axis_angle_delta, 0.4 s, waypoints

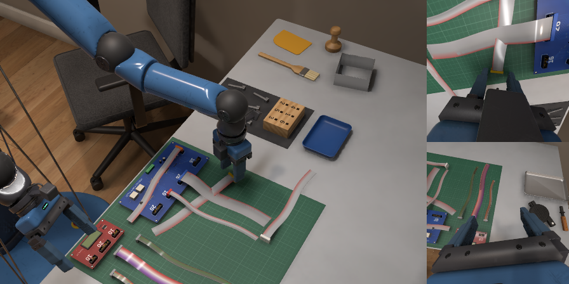R 533 -222 967, 71 -1 -71, 19 -96 20, 94. L 684 186 839, 0 -1 -100, -89 45 0, 44. Camera 1088 -629 1946, -33 59 -74, 89 45 -4

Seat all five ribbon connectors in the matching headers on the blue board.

right position: 0.0 0.0 0.0
left position: 0.1 -0.2 -1.5; rotation: 0.00 -0.03 1.00 2.7
